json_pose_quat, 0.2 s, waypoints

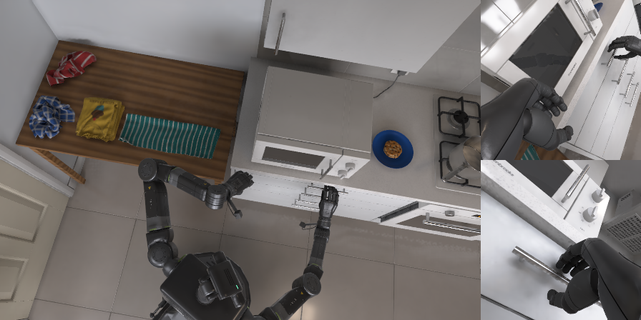R 771 -141 804, 85 49 -21, 19 11 98, 37, tips 15 21 124, 21 73 125, 4 72 125, -12 73 122, -28 75 109. L 470 145 1032, 20 -4 -98, -96 17 -21, 25, tips 15 -27 124, 21 -67 126, 4 -67 125, -12 -67 122, -28 -69 109. Base. Camera 117 -24 2441, 29 17 -94, 62 -78 5
{"right": {"position": [0.771, -0.141, 0.804], "rotation": [0.314, 0.391, 0.674, 0.543], "gripper": 0.037, "thumb": [0.015, 0.021, 0.124], "index": [0.021, 0.073, 0.125], "middle": [0.004, 0.072, 0.125], "ring": [-0.012, 0.073, 0.122], "little": [-0.028, 0.075, 0.109]}, "left": {"position": [0.470, 0.145, 1.032], "rotation": [0.068, -0.638, 0.763, -0.080], "gripper": 0.025, "thumb": [0.015, -0.027, 0.124], "index": [0.021, -0.067, 0.126], "middle": [0.004, -0.067, 0.125], "ring": [-0.012, -0.067, 0.122], "little": [-0.028, -0.069, 0.109]}, "base": [0.000, 0.000, 0.000]}

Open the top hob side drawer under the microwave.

{"right": {"gripper": 0.028, "thumb": [0.015, 0.026, 0.124], "index": [0.021, 0.069, 0.125], "middle": [0.004, 0.068, 0.125], "ring": [-0.012, 0.068, 0.122], "little": [-0.028, 0.070, 0.109]}, "left": {"middle": [0.004, -0.066, 0.126], "ring": [-0.012, -0.068, 0.122], "little": [-0.027, -0.069, 0.109]}}
